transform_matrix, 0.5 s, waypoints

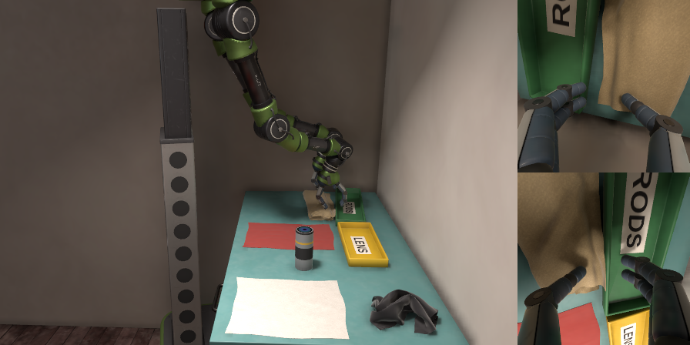R 502 -67 850, 22 -5 -97, 94 -25 23, 50, tips 0 -34 145, 12 33 147, -12 33 147. L 551 148 849, 22 -6 -97, -94 25 -23, 50, tips 0 34 146, 12 -33 147, -12 -33 147. Base. Camera -136 -1674 1491, 19 94 -28, 98 -20 -1
right matrix: 0.253 0.942 0.222 0.502 0.967 -0.248 -0.054 -0.067 0.004 0.229 -0.974 0.850; gripper: 0.050; thumb: 0.000 -0.034 0.145; index: 0.012 0.033 0.147; middle: -0.012 0.033 0.147
left matrix: -0.253 -0.942 0.219 0.551 -0.967 0.247 -0.056 0.148 -0.001 -0.226 -0.974 0.849; gripper: 0.050; thumb: 0.000 0.034 0.146; index: 0.012 -0.033 0.147; middle: -0.012 -0.033 0.147
base: 0.000 0.000 0.000

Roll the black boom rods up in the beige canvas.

right matrix: 0.253 0.942 0.221 0.502 0.967 -0.247 -0.054 -0.067 0.003 0.228 -0.974 0.845; thumb: 0.000 -0.035 0.145
left matrix: -0.253 -0.942 0.219 0.551 -0.967 0.247 -0.056 0.148 -0.001 -0.226 -0.974 0.846
